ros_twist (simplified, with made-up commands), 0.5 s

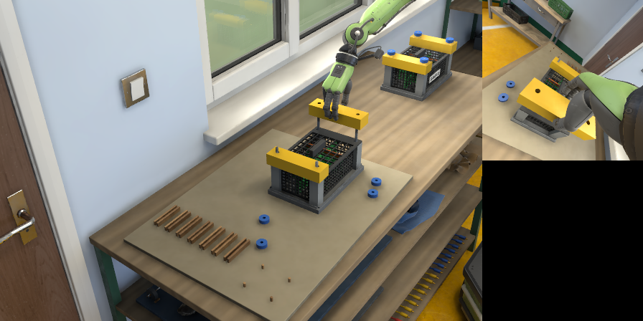R 546 -572 202, 0 0 -100, 100 1 0, 43, tips 15 19 124, 24 76 125, 6 76 125, -10 43 56. Base. Camera 1855 198 1037, -62 -55 -55, -64 77 -6

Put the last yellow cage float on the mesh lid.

twist: {linear: {x: 0.000, y: 0.000, z: -0.017}, angular: {x: 0.00, y: 0.00, z: 0.00}}
gripper: {position: 0.028}
thumb: {thumb_x: 0.000, thumb_y: 0.000, thumb_z: 0.000}
index: {index_x: 0.000, index_y: 0.000, index_z: 0.000}
middle: {middle_x: 0.000, middle_y: 0.000, middle_z: 0.000}
ring: {ring_x: 0.000, ring_y: 0.000, ring_z: 0.000}
cmd_vel: {linear: {x: 0.000, y: 0.000}, angular: {z: 0.000}}
